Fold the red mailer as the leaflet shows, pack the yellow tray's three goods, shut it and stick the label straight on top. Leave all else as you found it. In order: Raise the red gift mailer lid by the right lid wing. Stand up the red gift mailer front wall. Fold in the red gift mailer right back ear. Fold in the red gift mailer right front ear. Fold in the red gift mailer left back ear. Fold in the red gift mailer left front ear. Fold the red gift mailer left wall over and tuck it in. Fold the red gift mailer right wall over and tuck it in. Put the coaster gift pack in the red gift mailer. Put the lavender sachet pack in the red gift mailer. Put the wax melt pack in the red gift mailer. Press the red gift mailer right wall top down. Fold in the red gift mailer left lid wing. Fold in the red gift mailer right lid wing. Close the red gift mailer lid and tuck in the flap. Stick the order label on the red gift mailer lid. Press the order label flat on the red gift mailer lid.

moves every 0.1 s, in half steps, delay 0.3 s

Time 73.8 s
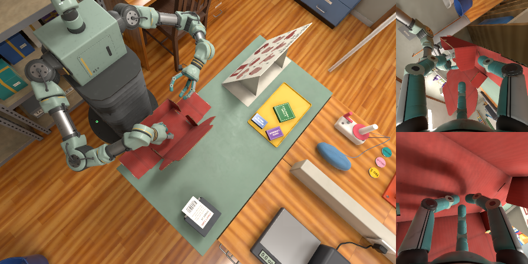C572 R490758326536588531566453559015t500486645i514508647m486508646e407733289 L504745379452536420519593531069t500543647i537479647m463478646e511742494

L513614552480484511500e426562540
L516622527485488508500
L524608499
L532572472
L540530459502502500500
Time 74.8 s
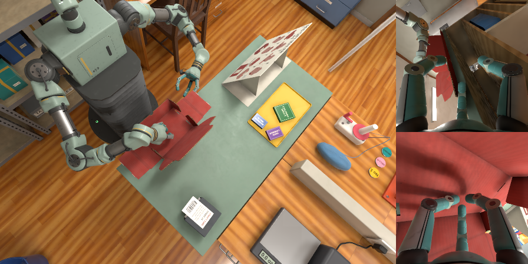C572 R490758326536588531566453559015t500486645i514508647m486508646e407733289 L513773390459517410507599515070t500543647i537479647m463478646e499753501

L488408482500536500500
L486416468500534500500
L493426452500530500500
L501436437502524498500
L509446426502516498500m500497501
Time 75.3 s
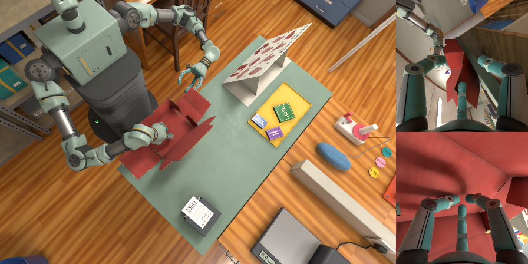C572 R490758326536588531566453559015t500486645i514508647m486508646e407733289 L513754388439517423511599513069t500543647i537479647m462480646e511745491

L512454419505508497500
L514460415505502495500
L508466414503498496500m498498500
L503472411503492496500
L490476412503488496500e510508429
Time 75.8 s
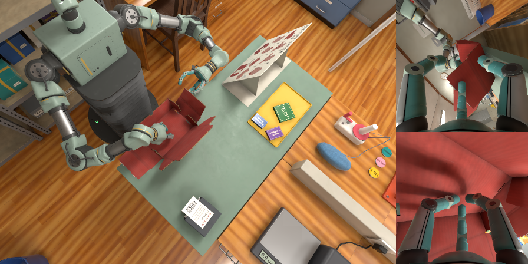C572 R490758326536588531566453559015t500486645i514508647m486508646e407733289 L514742375429519433514598513069t500543647i537479647m464479647e520745472

L482478417507488493500t500503500i503498500m495498500e509502437
L474484432514490486500m495498500
L473490448521494479500t500504500i504498500m493497500
L479496467524498477500t500504500i503498500m493497500
L485500480521500479500t500505500i504498500m493497500
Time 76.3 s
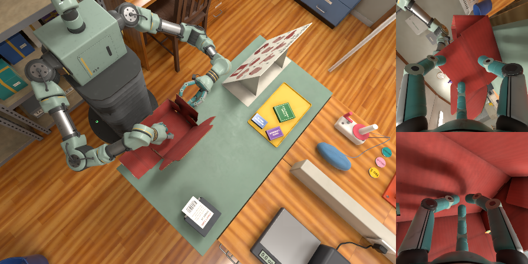C572 R490758326536588531566453559015t500486645i514508647m486508646e407733289 L514737358433523430516597517072t500544647i538478647m462477646e524744458

L488502488521500481500i504497500m494497500
L487504490521500481500t500505500i505497500m493497500
L487504490521498481500m494497500
L488504488523500479500t500505500i505497500m494497500
L484506486526500475500
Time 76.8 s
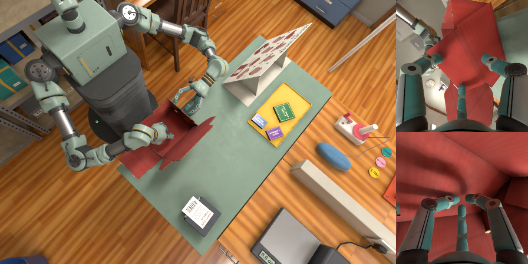C572 R490758326536588531566453559015t500486645i514508647m486508646e407733289 L510737352439543434529590531087t500550647i544475647m454473646e527737453

L484506484531500470500t500504500i506498500m499500500
L482506483533500468500i505498500
Rt500482506 L486506486535500467500m501501500
L491506491537500467500i504500500m502501500
L496508497537500465500m503501500
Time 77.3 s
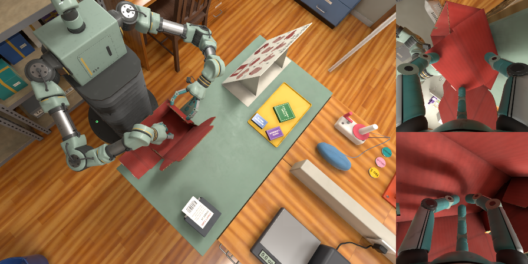C572 R490758326536588531566453559015t500486645i514508647m486508646e407733289 L508739350448563443543577547100t500557647i549471647m447470646e530727446

L503512505537500465500
L508518511537500465500i500501500
L512524514537500465500i499501500m502502501
L508526511535500467500i498502500m502503501
L496514497526500475500i497502500
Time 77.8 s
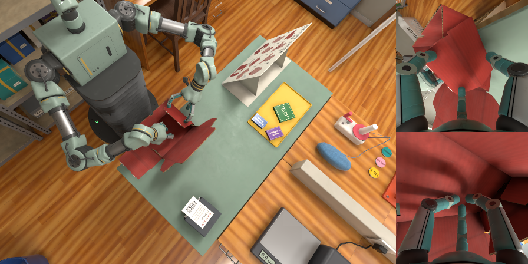C572 R490758326536588531566453559015t500486645i514508647m486508646e407733289 L508741349463584460557554562103t500558647i553470647m449469646e532716438

L486498486i497503500m502505501
L477486476i496505501
L474478472i496504501m503505501
L470474471i497502500m502502500
L470472469i499500500m502500500
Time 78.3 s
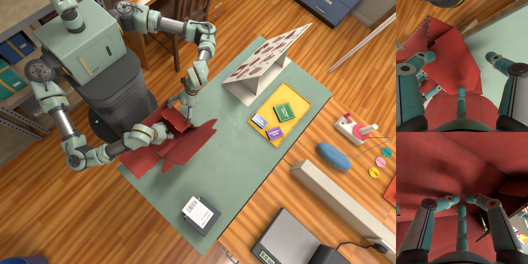C572 R490758326536588531566453559014t500486645i514508647m486508646e407733289 L509744351481596478565529570103t500558647i553469646m449469647e531706430

L470470471i500499500m501499500
Rt500481507 L473472474t500496500i495502500m506501500
L487486490500500502500t500495500i495502500m505500500
L501500504497500504500t500495500i495502500
L516510516t500497500m501499500
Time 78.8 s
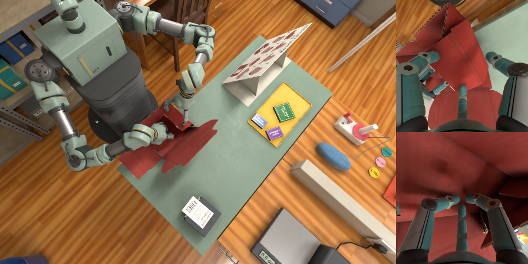C572 R490758326536588531566453559014t500486645i514508647m486508646e407733289 L504739345482596480565527571096t500558647i549472647m452475647e529702422

L519516523495500503500t500501500
L519516523495500503500t500496499i492504499m507505499
Rt500481506 L517516523t500489499i485509498m515509498
L512510514t500484498i481511496m520512496
L507506507500500502500t500502501i507496501m493497501
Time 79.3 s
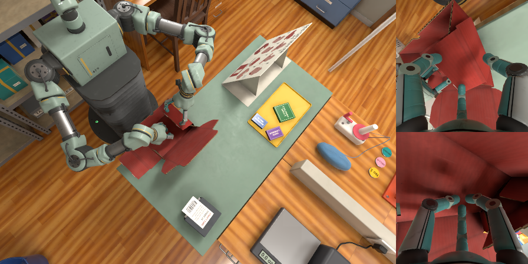C572 R490758326536588531566453559014t500486646i514508647m486508646e407733289 L505739346480595478565530570087t500553647i544475647m456474647e530704426

Lt500508501i516491502m485492502
Li519489502m480489502
Li513493500m486492500
Rt500480506 Lm490494500
L501502504i504498500m494496500
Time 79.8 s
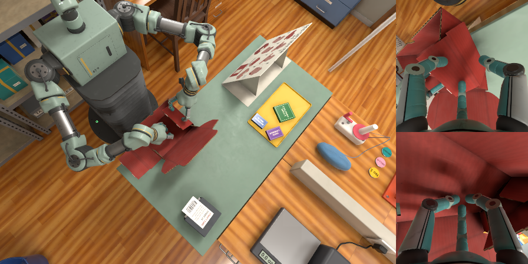C572 R490758326536588531566453559014t500486646i514508647m486508646e407733289 L507741348478595476564532570079t500549647i541476647m460477647e531706428

L508508511498500502500i498501500m497498500
L514514516i495503500m499500500
L517516521497500504500i493504500m502502500
L519518521497500504500i494504500m504503500
L519518523497500504500i495503500m505504500
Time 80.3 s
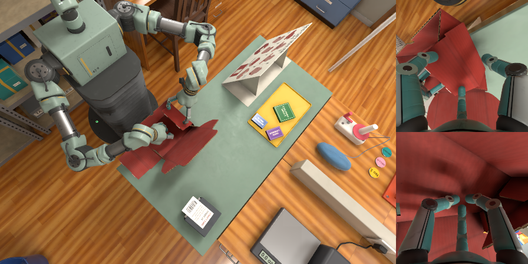C572 R490758326536588531566453559014t500486646i514508647m486508646e407733289 L508742349478595476564532570095t500550647i550471646m450470647e531706429

L519520523497500504500i496503500m505504500
L519520523498500502500m501502500
L510518514495500505500t500495500i495504500m507505500
L500512500493500507500m510507501
Rt500481505 L488508488490500511500t500495500i496502500
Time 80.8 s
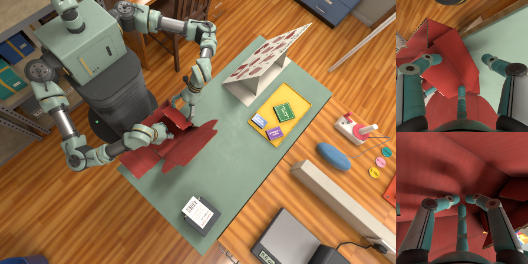C572 R490758326536588531566453559015t500486646i514508647m486508646e407733289 L512745354475593473563537569087t500550647i542475646m453472646e532710437

L481504481490500513500t500498500m501502501
L484504488490502511500t500493499i491505499m506503499
L496504501493502509500t500487498i484508497m514507498
Rt500481507 L508504513495502505500t500481496i478512494m523510495
L515506522497500506500t500483496i481511494m522511495
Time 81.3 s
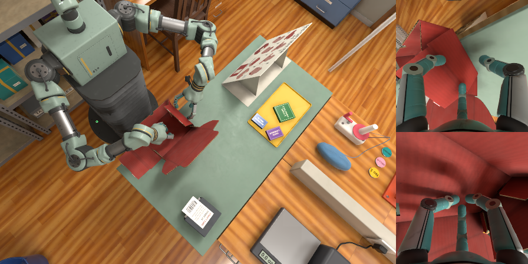C572 R490759326536588531566453559015t500485645i514508647m486508646e407733289 L512747353470589466560545566073t500545647i537480646m458478646e532715440

Rt500481507 L512502514497500504500t500486496i486508495m517508495
L500498500t500510504i514492506m491493505
L488494488i518490507m484489507
L481492481i516491505m481488506
Rt500482507 L482492483i508495501m486490503
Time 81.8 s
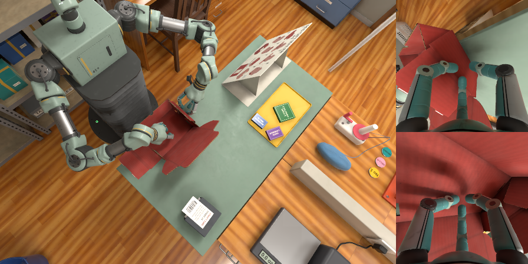C572 R490758326536588531566453559015t500485645i514508647m486508646e407733289 L514748356467587463559550564020t500521642i513493640m483491641e532717444

hold
L491498493
Lm494492501
L495498495i501498501m495492501
hold
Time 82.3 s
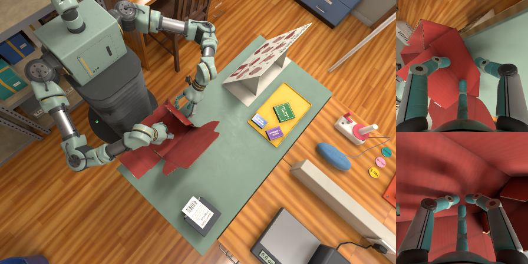C572 R490758326536588531566453559015t500486646i514508647m486508646e407733289 L512747353466587463558550564056t500536647i531483646m467483647e532717442

Lm497492501
hold
Li500499500m498493500
Lm499493500
Rt500482506 L498498500t500497500i497501500m503498500
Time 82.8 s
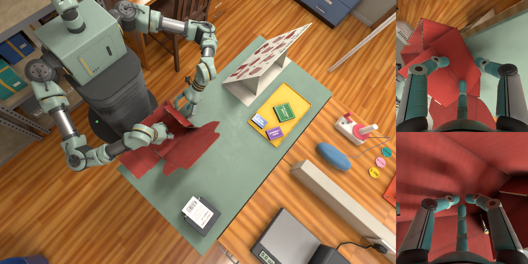C572 R490758326536588531566453559015t500486646i514508647m486508646e407733289 L512747353467587463558550564058t500536647i532482647m466482647e532717442

L514496516498502502500t500495499i494503499m507502499
L531496535495502505500t500489497i487508496m515507496
L545496551493502507500t500484494i480512492m522512492
L552494558493500507500t500503501i503498501m499499501
L552490558493500505500
L552480558i512493504
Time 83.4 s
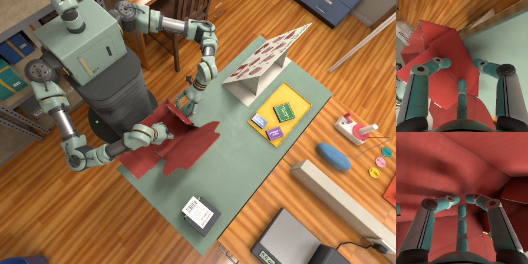C572 R490758326536588531566453559014t500486645i514508647m486508646e407733289 L514747356465586462558552563038t500527645i523487645m476486645e532717447

L552458558502500498500
L549432555509500491500t500499500i500501500m501500500
L535408539521500481500t500494498i493504498m507504498
L512396516530500472500t500498500i498501500m502501500
L482396481537500465500t500494499i494503498m507504498
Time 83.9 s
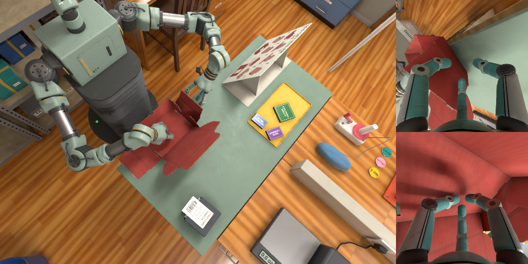C572 R490758326536588531566453559014t500486645i514508647m486508646e407733289 L524744367463583459556555561049t500533647i528484646m472484647e532716456

L460406458540500461500t500502501i502499501m498499501
L460436458531500470500
L473464474519500482500
L491488493t500501500
hold
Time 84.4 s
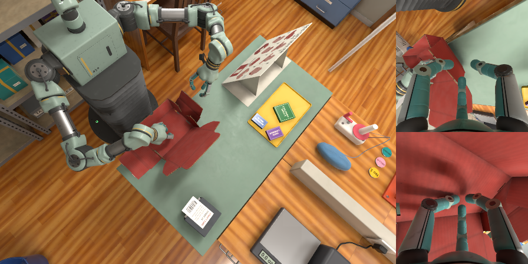C572 R490758326536588531566453559014t500486645i514508647m486508646e407733289 L526724369481596479565528571039t500529646i524486646m477486646e532691444

Rt500481506
hold
L488502488502500498500t500498499i497501499m503502499
L472508470505500497500t500493498i491505497m509505497
L460520458507500493500t500498499i498501499m502501499
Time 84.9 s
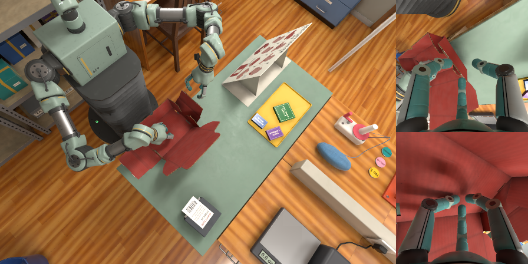C572 R490758326536588531566453559014t500486645i514508647m486508646e407733289 L524721367486598485566521572044t500530647i526485646m474485647e531689441

L460534458507500493500t500490497i488507495m513507495
L468544469507500493500t500500502i501500502m500500502
L481550481t500499502i501499502
L489546490503500496500t500500502i502499503m497499503
L495540495t500495498i495503498m506503498
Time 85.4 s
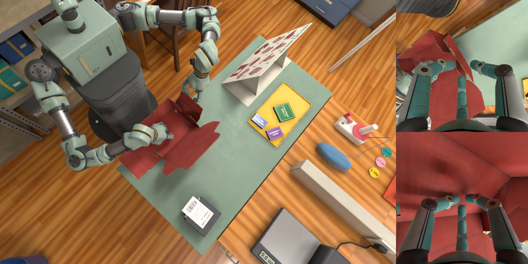C572 R490758326536588531566453559014t500486645i514508647m486508646e407733289 L519725361489599488567516573025t500523644i517490643m483490644e530690434

L494532497502500498500t500487494i484510492m517510491
L494528497t500499500i499501500m502501500
Rt500481506 L496524497t500495498i494504497m506504497
Lt500486494i485509490m515509490
Lt500475485i471516477m528516476
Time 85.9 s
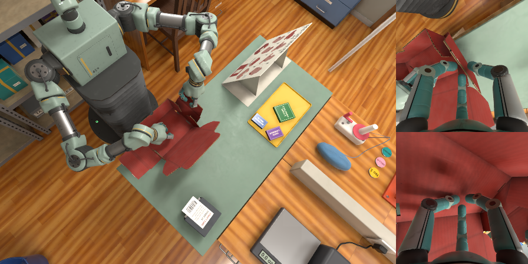C572 R490758326536588531566453559014t500486645i514508647m486508646e407733289 L517734359491599490567513573010t500516643i511494642m491494642e531695432

Rt500480507 Lt500479487i476513481m523514480
Lt500480487i477513481m523514480
Lt500480488
L498498500m524514480
Lt500480487m524514479
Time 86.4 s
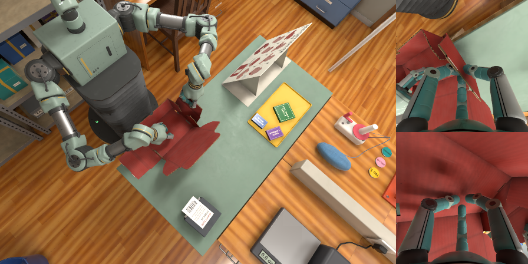C572 R490758326536588531566453559014t500486645i514508647m486508646e407733289 L517737359491599491567513573000t500510642i505497640m495497640e531696432

L502502502503500496500t500479487i477514480
L507508509507500493500
L512516514512500490500m525515478
L512524516514500488500t500479486i476515479
L510528514516500486500
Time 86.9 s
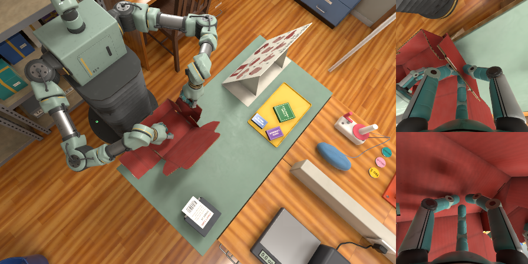C572 R490758326536588531566453559015t500486645i514508647m486508646e407733289 L517737359492599491567512573000t500510642i505496640m495496641e531696432

L505532507516500484500
L500534502517500482500
L494538497519500482500
Rt500481506 L491538493521500481500
L488536488523500479500
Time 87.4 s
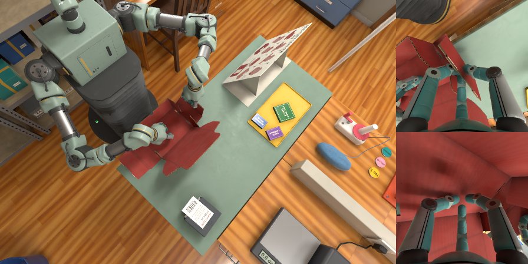C572 R490758326536588531566453559015t500486646i514508647m486508646e407733289 L520742362501600501568499574000t500510643i505496641m495496641e530695429

L488528488519500481500
L489516490512500488500
hold
hold
hold
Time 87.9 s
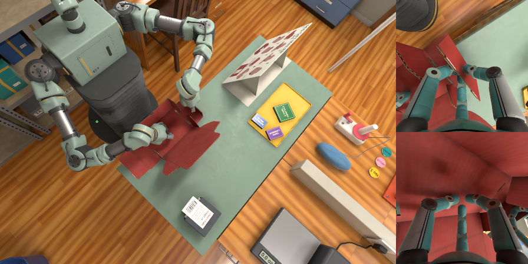C572 R490758326536588531566453559015t500486645i514508647m486508646e407733289 L519749361514598515566479572000t500510643i505497641m495497641e528693420

hold
L500492502495500507500
L505478507483500518500
L508464511474500525500
L508454511470500528500
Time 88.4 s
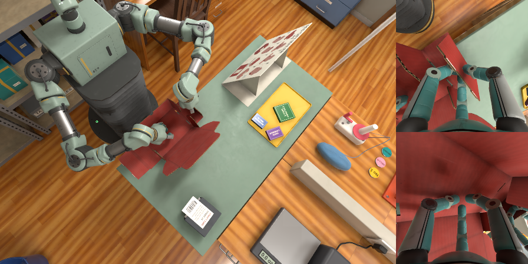C572 R490758326536588531566453559015t500486645i514508647m486508646e407733289 L519750361515598516566478572000t500510643i505497641m495497641e527693419

L505458507475500523500t500482488i479513482m522513481
L502472502t500494496i492505494m508505493
Lt500509502i509495503m491495503
Lt500514504i516492506m484492505
Lt500514504
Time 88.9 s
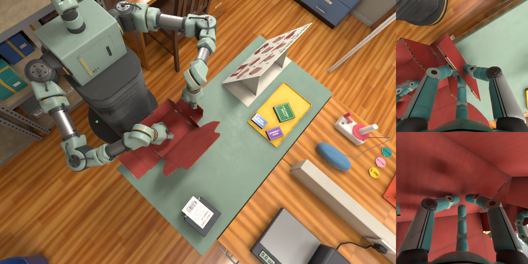C572 R490758326536588531566453559015t500486645i514508647m486508646e407733289 L520743362500600500568500574000t500510643i505496641m495496641e530695429

Lt500508502i509495503m491495503
Lt500502500
Lt500499500
hold
hold
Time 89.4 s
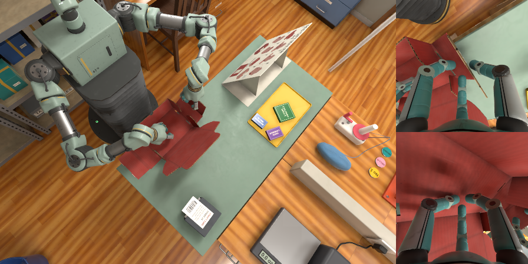C572 R490758326536588531566453559015t500486645i514508647m486508646e407733289 L520742362499600499567502574031t500525646i520488646m480489646e531696431

L498488500498500500500t500501500i501499500m499499500
L496474499498500502500
L498454500491500507500t500508500i507496500m492496500
L501440504486500514500t500508500i507496500m492496500
L508430511476500523500
L514420518467500532500i503498500
L516430518467500530500m499499500
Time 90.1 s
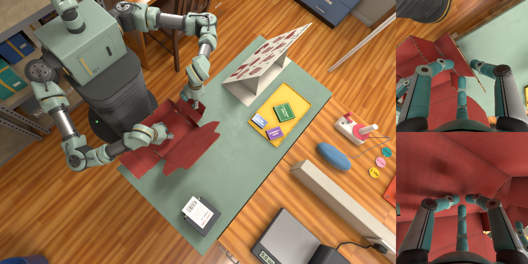C572 R490758326536588531566453559014t500486645i514508647m486508646e407733289 L520738362497600496567505574040t500529647i524486646m476486646e531694432

L510454512477500521500
L503480505
hold
hold
L537504483491494509500
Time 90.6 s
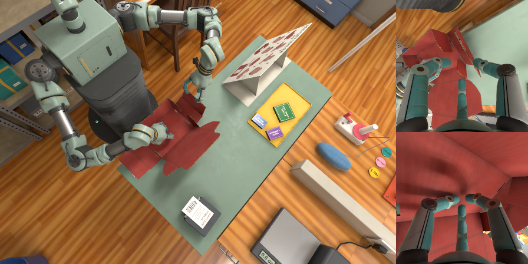C572 R490758326536588530566453559015t500486645i514508647m486508646e407733289 L522725364480595477564531570050t500533647i528483646m471484647e532695442

L576508466482488516500
L612514453473484522500
L619518448473482522500
L615526442475484519500
L602532434480486515500
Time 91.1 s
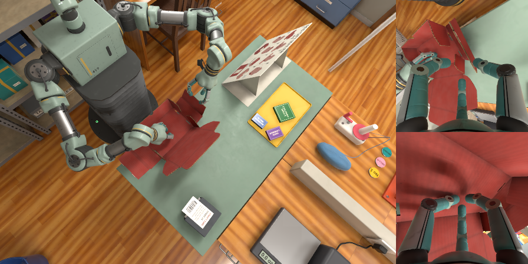C572 R490758326536588531566453559015t500486645i514508647m486508646e407733289 L529725361475592471560538570050t500533647i528483646m471484647e532697442

L570538423487490508500
L532536418
L489524420
L461510432
L449492460
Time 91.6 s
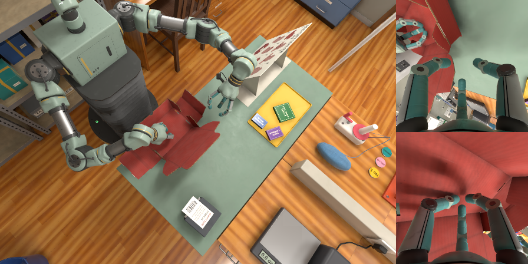C572 R490758326536588531566453559015t500486645i514508647m486508646e407733289 L550731348468583455547556568050t500533647i528483646m471484647e531702433

L449480489498500500500
L453472515
Re500506502 L455470530e509510534
L456470536500500500500
L456472538
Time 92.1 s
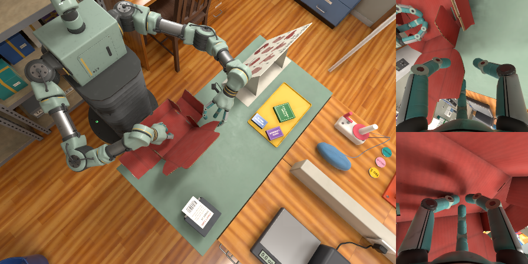C572 R490758326536588531566453559015t500486645i514508647m486508646e407733289 L542732338468583454547556568050t500533647i528483646m471484647e530704426

Rt500481507 L456476538
L454480538
L454484540
L456488538
Rt500481506 L468492528
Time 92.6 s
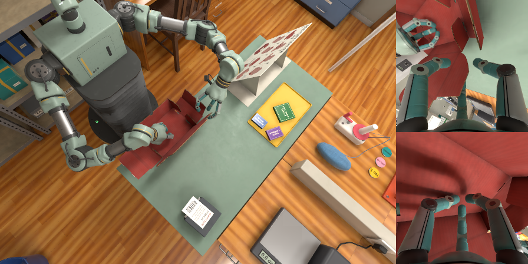C572 R490758326536588531566453559015t500486646i514508647m486508646e407732289 L534727345469583454547556568050t500533647i528483646m471484647e532705433

L482496516
hold
L498498498
L510500487m501500500
L524502475
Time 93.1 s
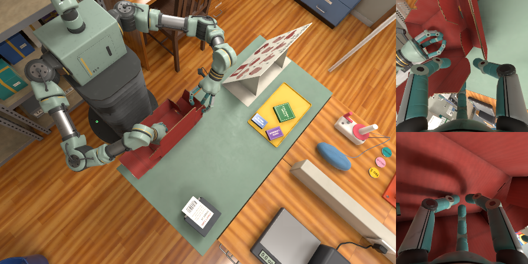C572 R490758326536588531566453559014t500486646i514508647m486508646e407732289 L528725351469583454547556568050t500533647i528483646m471483647e532707440

L539506469
L544508472
Rt500480506 L551508493
L552504516
L546502545498498502500
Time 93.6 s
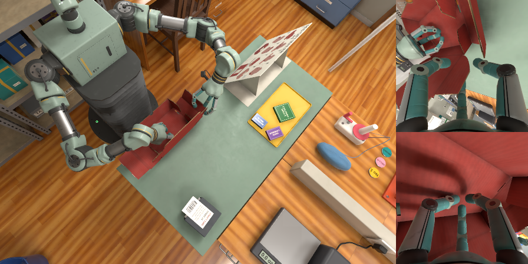C572 R490758326536588531566453559014t500486646i514508647m486508646e407732289 L533726347468583454547556568049t500533647i528483646m472483647e532705436

L528498569493498503500
L489496589484498510500
L451492604478496513500
L420496610473496518500
L406502608471496518500
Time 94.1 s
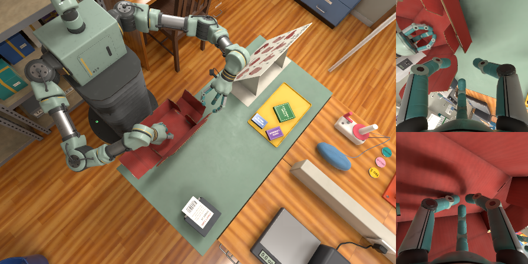C572 R490758326536588531566453559014t500486645i514508647m486508646e407732289 L541727354467582452546558567049t500533647i528483646m472483647e532705439

L393516596467500516500
L385530582466502513500
L377544565466504511500
L375554553466506509500
L372558536467506507500
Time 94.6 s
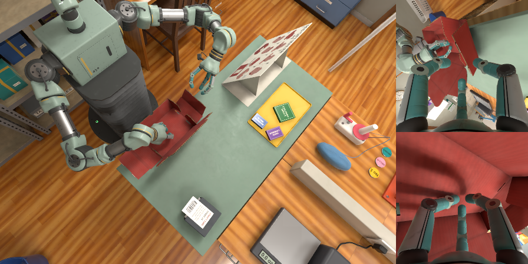C572 R490758326536588531566453559015t500486646i514508647m486508646e407732289 L525728375461567436538575555049t500533647i528483646m472483647e529717469

L372560518469506508500
L380556481477504507500
L393550444485504504500
L404542409
Rt500481506 L418534395
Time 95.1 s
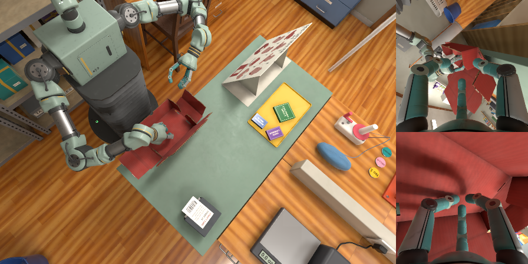C572 R490758326536588530566453559015t500486646i514508647m486508646e407732289 L497740383456547424535588533049t500533647i528483646m472483647e516726496

L448516412
L481498437
L510484461500498500500
L520480473
L524480475
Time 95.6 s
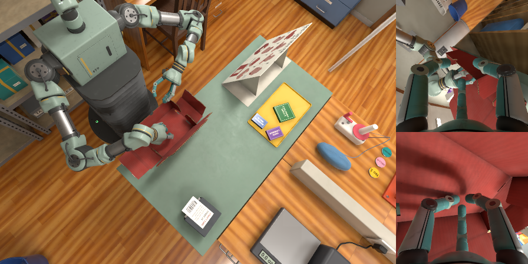C572 R490758326536588531566453559014t500486645i514508647m486508646e407732289 L483746366454544423534589530049t500533647i528483646m472483647e520739480

L524482475
L517488482
hold
L501496496
hold
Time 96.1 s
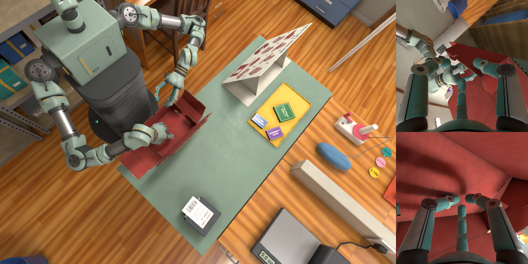C572 R490758326536588531566453559014t500486645i514508647m486508646e407732289 L488743360454544423534589530050t500533647i528483646m472483647e523739471

hold
L489502508
L481506521
L484512544
L499512564t500504500i504498500m496498500
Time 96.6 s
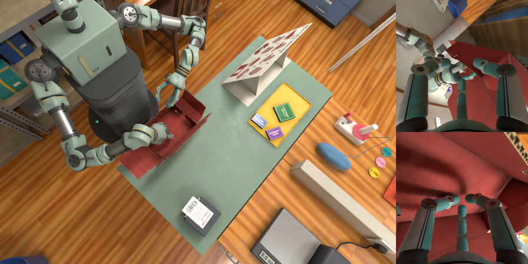C572 R490758326536588531566453559015t500486645i514508647m486508646e407732289 L488743360454544422534589530050t500533647i528483646m472483647e523739471

L528510585506502501500t500505500m495498500
L555506597510504501500i504498500m496498500
L578500602516504504500
L593496600518506505500
L607494584520506505500
